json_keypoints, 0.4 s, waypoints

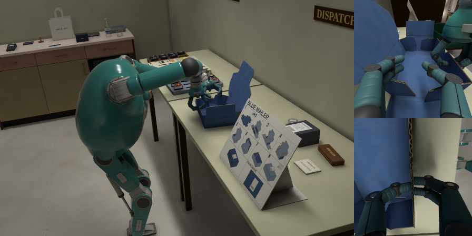R 447 22 42, 3 1 -100, -100 1 -3, 0, tips 0 -10 129, 12 5 130, -12 5 130. L 556 78 99, 4 -97 -23, -100 -2 -8, 37, tips 0 27 145, 12 -26 147, -12 -27 147. Base. Camera 137 -1888 879, 9 91 -41, 99 -13 -9
{"right": {"points": [443.2, 21.2, 162.4, 457.0, 21.8, 42.8, 437.0, 22.0, 42.1], "thumb": [0.0, -9.6, 129.0], "index": [11.5, 5.5, 130.0], "middle": [-11.5, 5.0, 130.0]}, "left": {"points": [551.8, 194.7, 125.8, 528.1, 77.3, 96.3, 584.5, 78.5, 100.8], "thumb": [0.0, 27.4, 145.2], "index": [11.5, -25.6, 146.5], "middle": [-11.5, -27.1, 146.7]}, "base": [0.0, 0.0, 0.000]}

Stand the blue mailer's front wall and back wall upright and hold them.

{"right": {"points": [443.4, 21.1, 160.4, 456.7, 21.5, 40.7, 436.7, 21.7, 40.2], "thumb": [0.0, 7.2, 116.8], "index": [11.5, -8.4, 120.8], "middle": [-11.5, -8.3, 120.9]}, "left": {"points": [536.7, 195.9, 117.0, 513.3, 78.8, 86.8, 568.9, 79.3, 93.8], "thumb": [0.0, 27.3, 145.1], "index": [11.5, -25.5, 146.6], "middle": [-11.5, -25.7, 146.8]}, "base": [0.1, 0.0, 0.000]}
